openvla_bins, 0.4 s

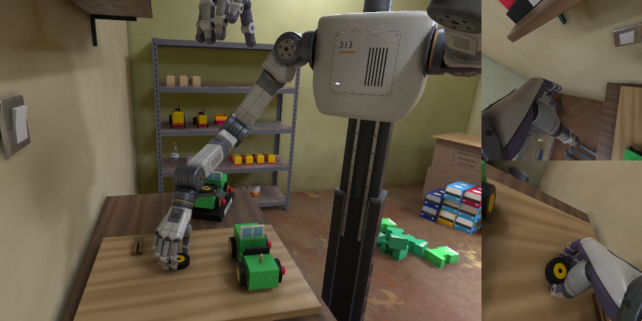R -167 266 860, -4 95 30, -28 27 -92, 56, tips 15 10 125, 21 81 126, 4 80 125, -12 77 122, -27 78 109. L -16 -184 472, -3 95 30, 55 -23 80, 96, tips 15 12 123, 21 -106 124, 4 -106 125, -13 -107 122, -28 -104 102. Base. Camera 1351, 3 -95 -30

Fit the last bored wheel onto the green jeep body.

131 123 125 128 128 128 102 128 137 127 127 122 127 128 123 127 128 125 128 128 125 128 128 128 128 128 128 128 255 128 128 128 128 128 128 128 128 128 128 128 128 128 128 128 128 128 128
